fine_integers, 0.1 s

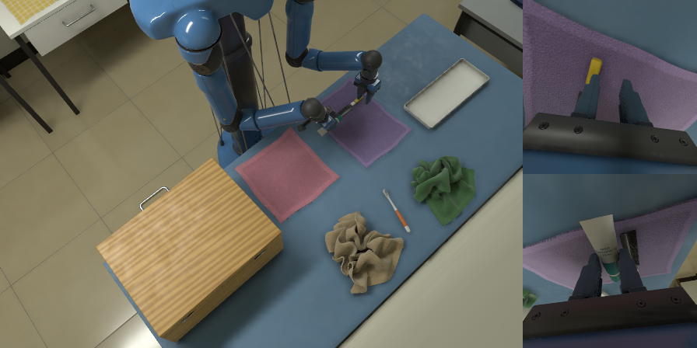R 343 120 891, 6 47 -88, -99 13 0, 27. L 340 317 869, 5 -4 -100, 99 14 4, 31. Base. Camera 945 -637 2425, -37 24 -90, 66 75 -7
34295,12003,89126,-18022,20631,4517,2746,33973,31673,86860,20221,23283,47,3066,0,0,0

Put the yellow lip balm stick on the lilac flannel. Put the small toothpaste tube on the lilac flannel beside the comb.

33397,14227,88600,-18408,20346,4614,2534,36354,32597,87128,18611,24035,688,3366,8,11,1
